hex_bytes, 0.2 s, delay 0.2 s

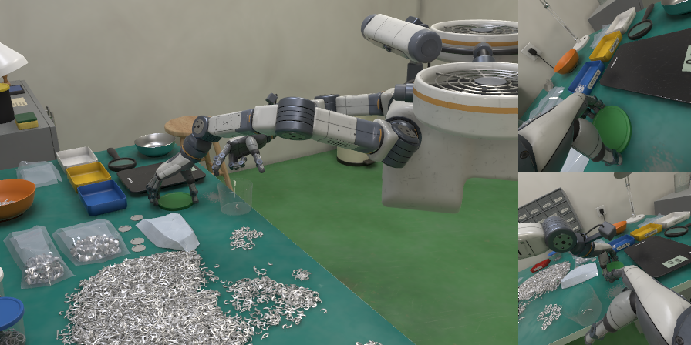R -72 588 1426, -5 52 -85, -100 1 6, 96, tips 15 -12 123, 23 106 124, 6 106 125, -10 40 66, -21 39 60. L -238 648 1390, 1 100 0, 99 -1 -14, 88, tips 15 4 125, 22 -99 125, 3 -99 125, -13 -92 121, -28 -94 107. Camera 663, -1 39 92, 100 3 0

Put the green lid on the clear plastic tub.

8008008008008008000008017F380280080080080080080080080C7FA8008008007EF82A6FF8048187C83C8800800800800800800800800800800800800800800800
